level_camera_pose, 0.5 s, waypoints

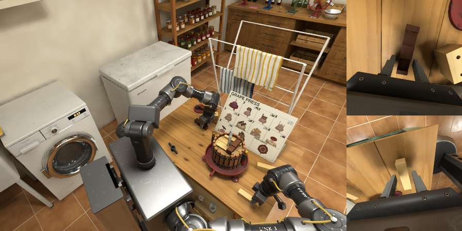R 345 992 438, -15 98 14, -68 -1 -73, 41. L 157 1020 986, -13 98 15, 77 0 64, 46. Base. Camera 1825, -4 68 73, 100 6 0
R586748360485598514432499427041 L539755497487598515577500564046 B500500500

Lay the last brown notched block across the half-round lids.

L539755497487598516577500564000
